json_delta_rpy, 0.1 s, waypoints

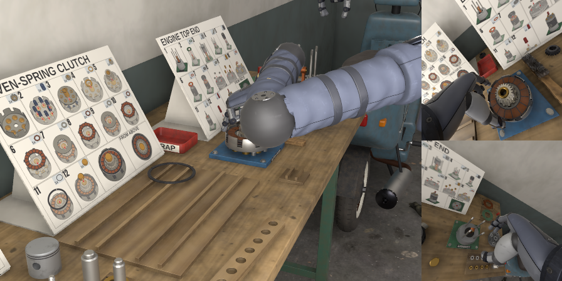R 552 -247 293, 0 0 -100, 100 -3 0, 54, tips 15 12 125, 24 81 126, 6 82 125, -10 40 66, -22 39 59. L 477 258 73, 4 -5 -100, -94 -34 -2, 62, tips 14 6 124, 15 -99 126, 6 -44 65, -10 -42 58, -22 -41 52. Base. Camera -293 1191 532, 64 -67 -37, -73 -69 0

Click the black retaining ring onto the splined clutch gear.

{"right": {"position": {"x": 0.0, "y": -0.3, "z": 0.1}, "thumb": {"thumb_x": -0.6, "thumb_y": -1.1, "thumb_z": 0.0}, "index": {"index_x": 1.0, "index_y": -0.1, "index_z": 0.0}, "middle": {"middle_x": 0.0, "middle_y": 0.4, "middle_z": 0.0}, "ring": {"ring_x": -0.1, "ring_y": 0.0, "ring_z": -0.7}, "little": {"little_x": 0.2, "little_y": -0.1, "little_z": 0.0}}, "left": {"position": {"x": -0.6, "y": -0.7, "z": 7.4}, "rotation": {"roll": -0.1, "pitch": -0.1, "yaw": 0.1}, "grip": 0.66, "thumb": {"thumb_x": 0.2, "thumb_y": 0.8, "thumb_z": 0.0}, "index": {"index_x": 0.0, "index_y": -0.3, "index_z": 0.0}, "middle": {"middle_x": 0.0, "middle_y": -0.2, "middle_z": 6.0}, "ring": {"ring_x": 0.0, "ring_y": 1.3, "ring_z": 5.8}, "little": {"little_x": 1.1, "little_y": 1.9, "little_z": 5.3}}}
